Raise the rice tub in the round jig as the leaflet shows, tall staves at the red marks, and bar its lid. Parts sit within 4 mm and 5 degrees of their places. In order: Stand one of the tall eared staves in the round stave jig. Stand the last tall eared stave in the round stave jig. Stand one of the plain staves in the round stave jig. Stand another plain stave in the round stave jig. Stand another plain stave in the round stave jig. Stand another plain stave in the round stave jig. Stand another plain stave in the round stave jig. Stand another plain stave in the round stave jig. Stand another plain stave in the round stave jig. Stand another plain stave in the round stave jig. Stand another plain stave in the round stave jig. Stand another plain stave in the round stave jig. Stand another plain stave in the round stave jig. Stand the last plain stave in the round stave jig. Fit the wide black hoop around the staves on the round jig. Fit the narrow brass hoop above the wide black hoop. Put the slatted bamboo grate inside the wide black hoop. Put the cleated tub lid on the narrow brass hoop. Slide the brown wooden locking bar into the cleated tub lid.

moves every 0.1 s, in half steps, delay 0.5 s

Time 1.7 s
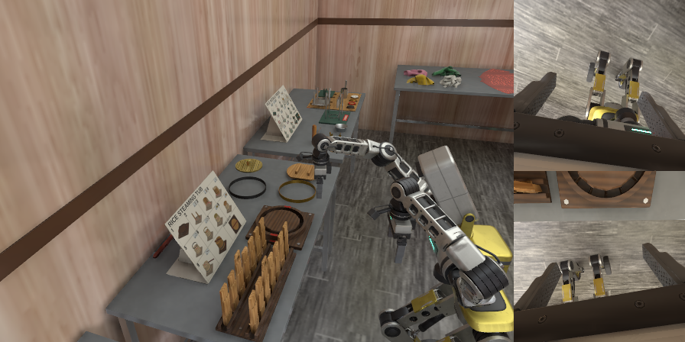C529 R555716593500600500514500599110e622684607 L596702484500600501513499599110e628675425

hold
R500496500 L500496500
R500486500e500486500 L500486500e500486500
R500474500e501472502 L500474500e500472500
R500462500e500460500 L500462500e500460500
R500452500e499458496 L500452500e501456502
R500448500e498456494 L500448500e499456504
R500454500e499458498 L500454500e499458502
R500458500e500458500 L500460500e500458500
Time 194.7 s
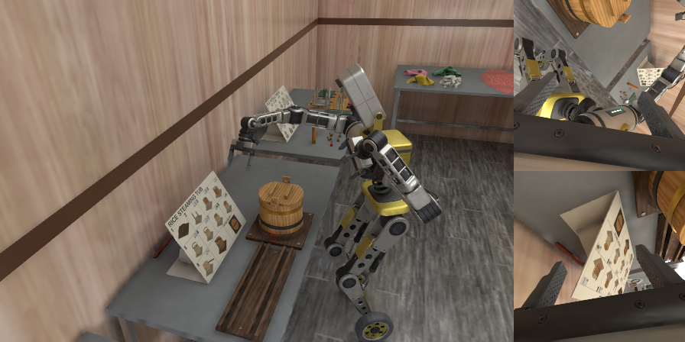C529 R468718649473584453587500450094e540681718 L577674574475571566475430566110e633690519

R501500525500504500500 L502500499 B500500513
R501500525500504500500 L501500498 B500500513
R499500527500506500500 L501500498 B500500514
R498500532500506500500 L502500499500498500500 B500500515
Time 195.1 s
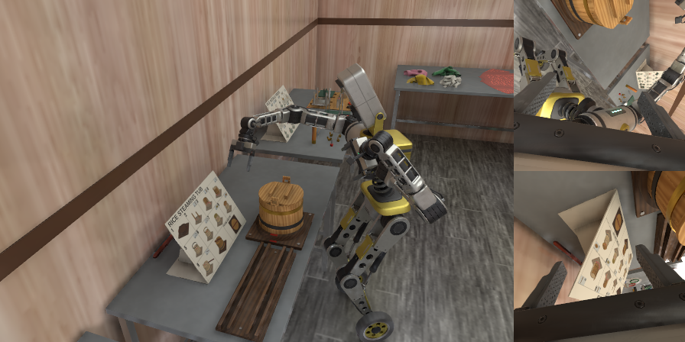C529 R468718648473584452587500451094e539680719 L579674572472571565472430565110e638691519

R498500532500506500500 L504500499 B500500516
R501500533500506500500 B500500517
R500498535500506500500 L502500499 B500500518
R500498537500506500500 L502500499 B500500518
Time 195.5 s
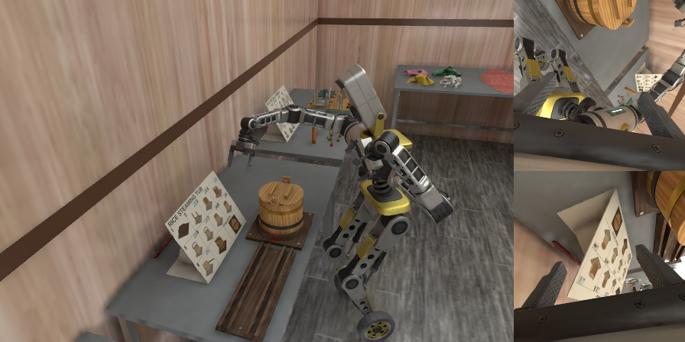C529 R468718647473584452587500451094e538680720 L583674569470571564470430564110e643691519

R501500539500506500500 B500500518
R499502542499508498500 L502500499500498500500 B500500519
R499500542499508498500 L502500499 B500500520
R499500542502506499500 L503500497 B500500521
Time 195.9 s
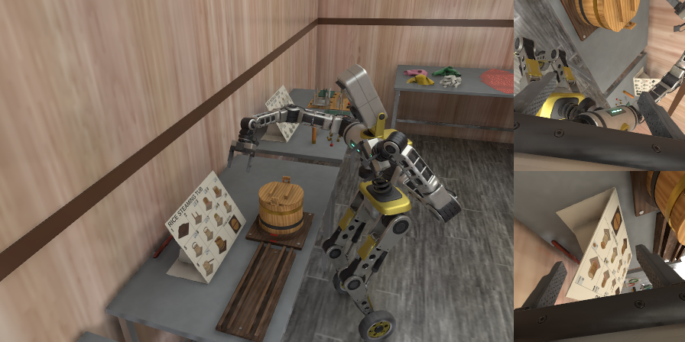C529 R468718646473584452587500451094e536680721 L588674567466571562466430562110e650691520

R500500544502508499500 B500500521
R500500546500508500500 L502500499 B500500522
R499500548500508500500 B500500522
R499500548500508500500 L502500499 B500500523
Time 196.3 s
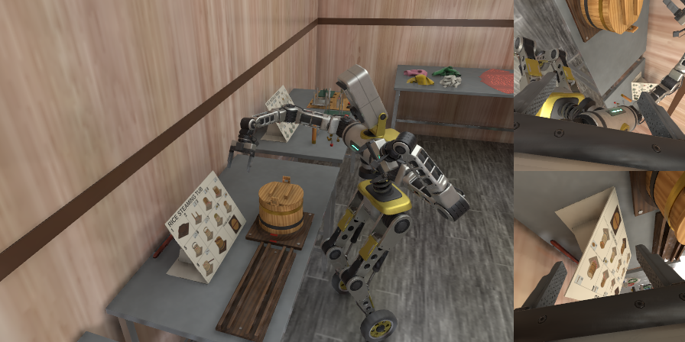C529 R468718646474584452588499452094e534680723 L593674565462571559462430560110e658691522

R499500550500510500500e517496539 B500500523
R500500552500510500500e517496539 B500500524
R500500552500508500500e517500537 B500500524
R498502552500508500500 L500500500500498500500 B500500524
